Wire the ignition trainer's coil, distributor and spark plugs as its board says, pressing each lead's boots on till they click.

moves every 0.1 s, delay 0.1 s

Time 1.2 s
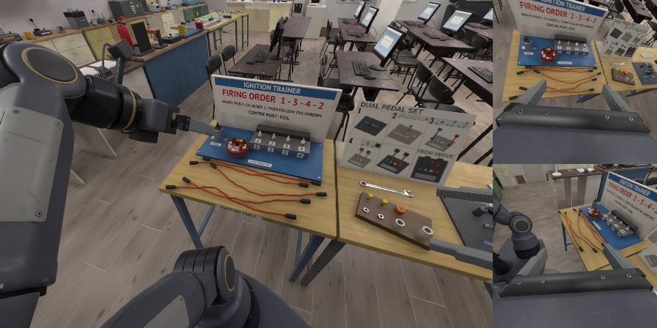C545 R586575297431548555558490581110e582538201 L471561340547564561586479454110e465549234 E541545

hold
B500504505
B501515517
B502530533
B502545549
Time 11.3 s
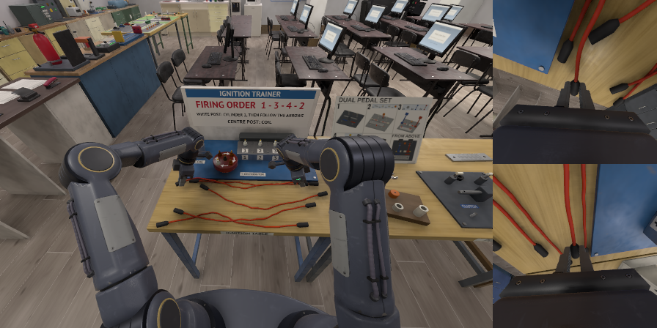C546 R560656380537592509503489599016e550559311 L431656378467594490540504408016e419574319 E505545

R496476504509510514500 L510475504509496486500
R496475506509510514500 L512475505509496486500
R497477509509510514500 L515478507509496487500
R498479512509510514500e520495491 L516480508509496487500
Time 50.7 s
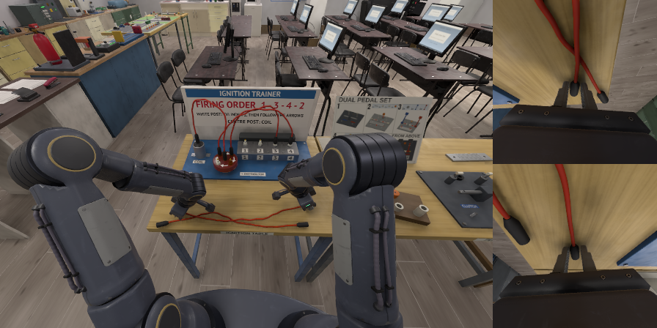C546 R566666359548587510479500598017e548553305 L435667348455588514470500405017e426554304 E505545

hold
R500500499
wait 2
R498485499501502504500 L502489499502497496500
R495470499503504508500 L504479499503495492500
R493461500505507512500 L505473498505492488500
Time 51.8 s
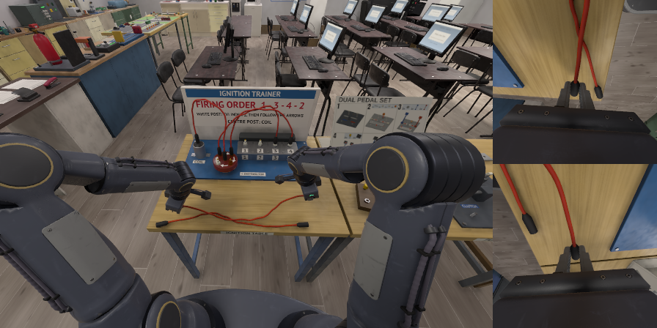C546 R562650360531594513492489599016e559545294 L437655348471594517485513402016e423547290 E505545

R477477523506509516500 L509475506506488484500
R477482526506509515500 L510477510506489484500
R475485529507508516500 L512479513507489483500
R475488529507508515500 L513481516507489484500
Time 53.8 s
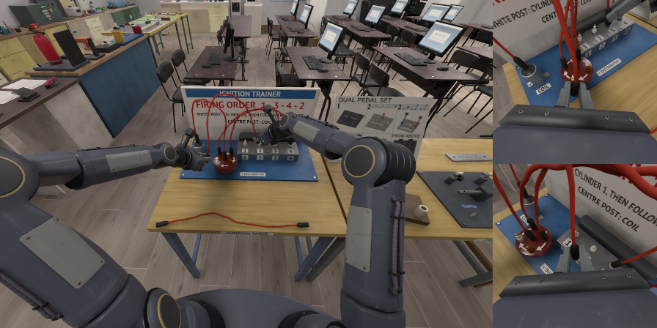C546 R510628421451566557569489571016e563564316 L463629390538562568581514443016e414551288 E505545

R477500530507508515500 L511503523506489485500
R480505528505506511500 L510505520505492489500
R482507524503504506500 L510505518503495493500
R489504513502502503500 L506503510
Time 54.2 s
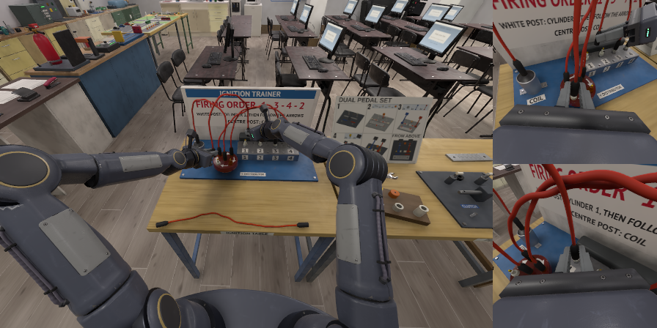C546 R500628433447551568578499562016e560575324 L467631400538548579590501456016e411558297 E505545

R496501504 L503500503
hold
hold
hold
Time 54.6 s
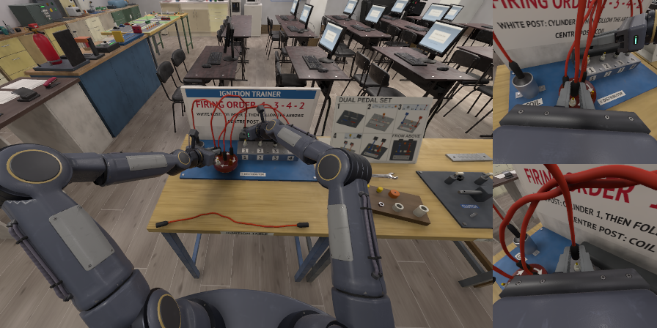C546 R497630437446548570579500561016e557580326 L468632403538546580590500457016e411560300 E505545

hold
R501499498
R502498498
hold
hold
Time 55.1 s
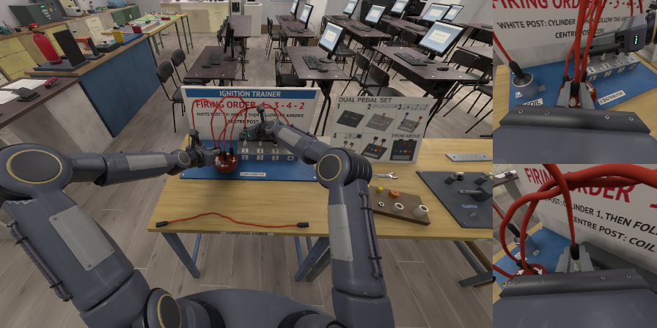C546 R497630437446548569579500561016e558579326 L468632403538547580590500457016e412560300 E505545

hold
hold
hold
R500508499 L501506499
R500516498 L502513500499500500500
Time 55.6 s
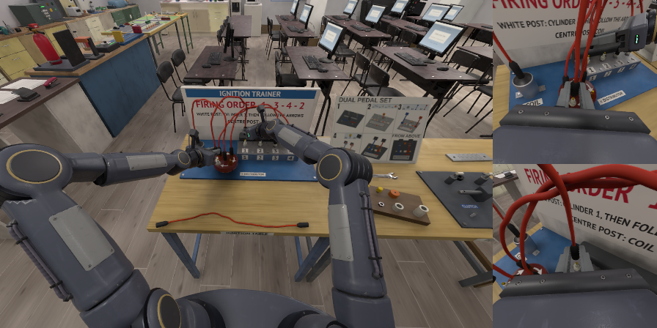C546 R498630437446548570579500561016e558579326 L468632403538546580590500457016e412560300 E505545

R500518499 L501515500
R501512499 L501511500
R500511498 L500511498
R501512498 L501511498
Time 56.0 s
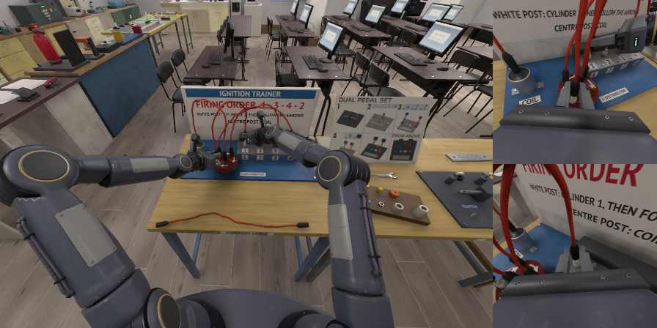C546 R498636437446548569579500561016e559583327 L469638403538547580590499457016e411563303 E505545

R501513499 L501512499
R501513499 L501513499e502507508
R500515499499500499500 L500513499499500501500e504505508
R500520499497500498500 L500517499497500501500
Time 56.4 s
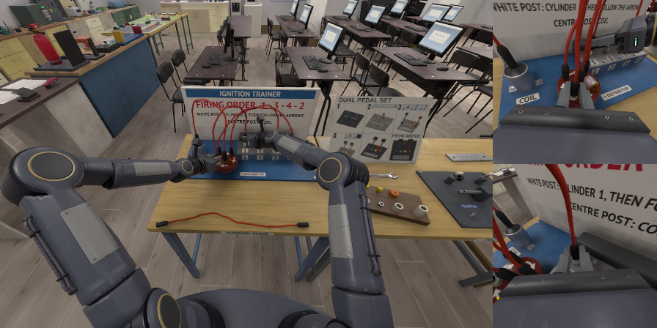C546 R498641437446547570579500561016e560585329 L468642403538546580590500457016e410566306 E505545

R501521499 L500516498496500501500
R501524499496499497500 L500519498495500502500
R501523499
hold
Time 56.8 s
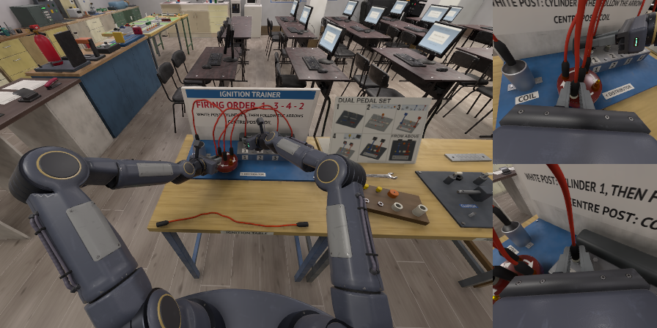C545 R497643438446548570579500561016e559588331 L468644404537547580591501458016e410568309 E505545

L500515498
hold
R500519499 L500513498
R500509499498500499500 L501506499498501500500
R500499499499500500500 L501499499499501499500
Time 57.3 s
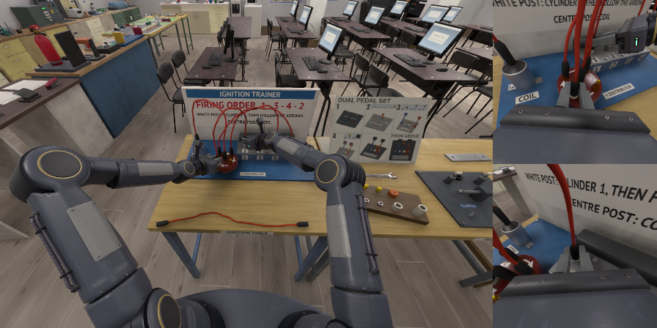C545 R497643438446548570579500561016e559588331 L468644404537547580591501458016e411567309 E505545

R500497499 L501497499
L501497499500500500500
hold
hold
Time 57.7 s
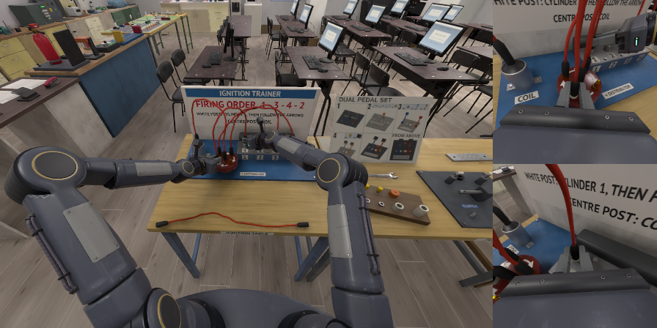C546 R498643437446548569579500561016e560586329 L469644403538548579590500457016e410567306 E505545

R500498499501500500510 L502498499501500500510
R500499499 L502499499
R500500499
L501500498
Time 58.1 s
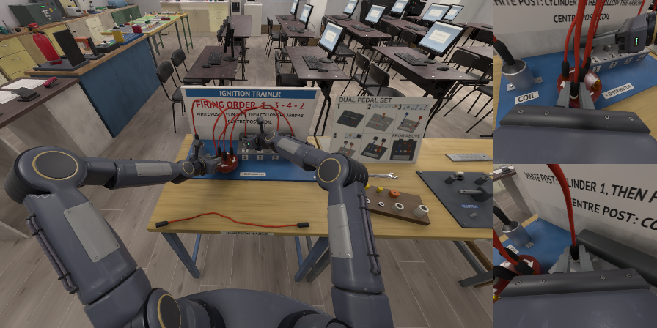C546 R498643437447548569579500561016e560586329 L469644403537548580591500457016e410567307 E505545

R501500498 L500501497
R504499494 L498500494
R512492484499499499500 L495494487499501501500
R519485474498498497500 L490488479498501502500
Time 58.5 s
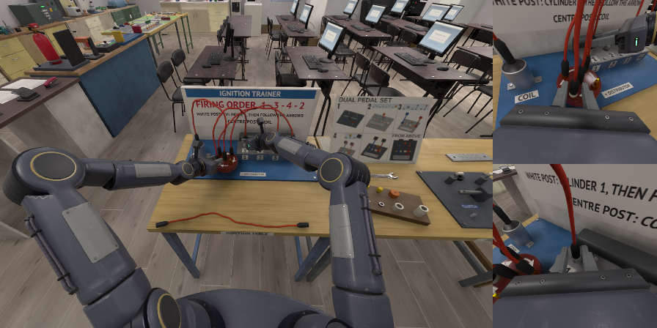C546 R498643435446548569579500561026e561586328 L468644401538547580590500457026e409567306 E505545

R521483467497496492500 L487487474495503507500
R521488464494493487500e505464478 L487489473491506511500
R521493461492492484500 L486491473489507513500
R522497460492492484509 L485494472489507513508
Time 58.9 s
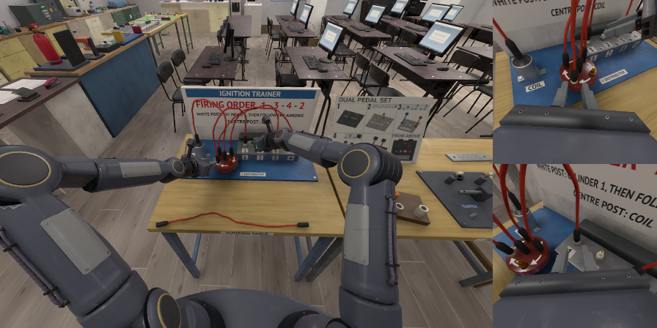C546 R507637423449558563574493567026e567572321 L463639392537558573587505452026e411558296 E505545

R521499458492491484500 L483496471489507514500
R522501458492491484500 L482498471489508514500
R520502458492491483500 L481500471488508514500
R520502458492491483500 L481501471488507514500
